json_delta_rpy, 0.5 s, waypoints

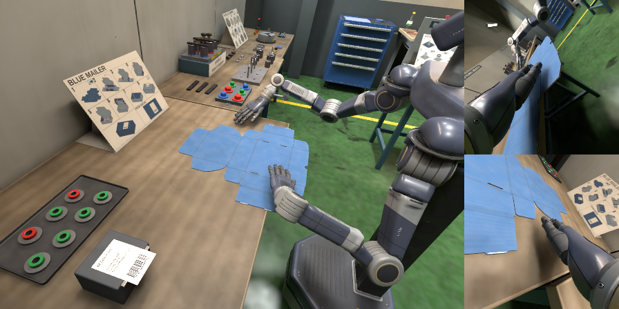R 613 -273 832, 8 11 -99, 57 81 13, 30, tips 56 104 74, 27 144 97, 5 153 102, -18 145 97, -40 124 85. L 423 170 827, 32 -34 -89, 1 94 -35, 30, tips 55 -104 75, 27 -144 97, 4 -154 102, -18 -145 97, -40 -123 85. Base. Camera 424 839 1481, 20 -77 -61, -95 -30 8

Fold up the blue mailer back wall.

{"right": {"position": {"x": 3.5, "y": -0.1, "z": -0.4}, "rotation": {"roll": 0.2, "pitch": -0.2, "yaw": 0.9}, "middle": {"middle_x": 0.0, "middle_y": 0.0, "middle_z": 0.1}, "ring": {"ring_x": -0.1, "ring_y": 0.0, "ring_z": 0.0}, "little": {"little_x": -0.1, "little_y": 1.0, "little_z": -0.8}}, "left": {"position": {"x": 1.7, "y": -7.0, "z": -8.2}, "rotation": {"roll": 0.1, "pitch": -2.2, "yaw": 0.0}, "thumb": {"thumb_x": 0.0, "thumb_y": -0.1, "thumb_z": -0.1}, "middle": {"middle_x": 0.0, "middle_y": 0.9, "middle_z": 0.9}, "little": {"little_x": 0.0, "little_y": 0.1, "little_z": 0.2}}, "base": {"forward": 0.0, "left": 0.2, "turn_left": 0.0}}
